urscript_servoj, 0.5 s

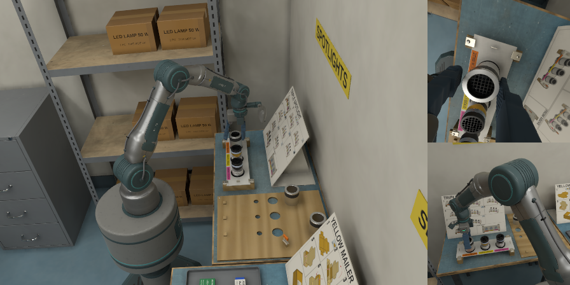R joints -35 32 96 -1 52 130, 494 326 93, 0 -1 -100, 100 -8 0, 67. Torso joints 101. Base. Camera 389 -1159 1183, -2 80 -60, 99 -5 -10
servoj([-0.6168, 0.5545, 1.6825, -0.0132, 0.9111, 2.2717])
rq_move(64)
set_torso([0.101])
set_base([0.000, 0.000, 0.0000])

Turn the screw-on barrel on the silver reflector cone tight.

servoj([-0.6500, 0.5722, 1.6518, -0.0098, 0.9203, 1.5730])
set_base([0.000, 0.000, -0.0002])
